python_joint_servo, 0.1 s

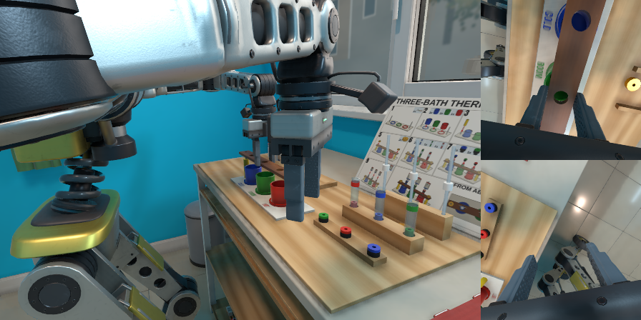R joints 121 88 -113 127 -84 96 -96, 315 -356 173, 0 0 -100, -71 -71 0, 68. L joints 93 24 -97 101 -88 83 -9, 415 51 112, 0 0 -100, 100 8 0, 35. Torso joints 367. Base. Camera 144 -662 325, 26 93 -26, 96 -28 -5
right.servo_j([2.117, 1.535, -1.970, 2.209, -1.470, 1.676, -1.680])
right.gripper.move(0.068)
left.servo_j([1.621, 0.421, -1.697, 1.761, -1.540, 1.457, -0.155])
left.gripper.move(0.035)
torso.move(0.367)
base.move(0.000, 0.000, 0.000)

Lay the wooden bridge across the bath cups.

left.servo_j([1.616, 0.421, -1.701, 1.761, -1.547, 1.451, -0.154])
left.gripper.move(0.026)
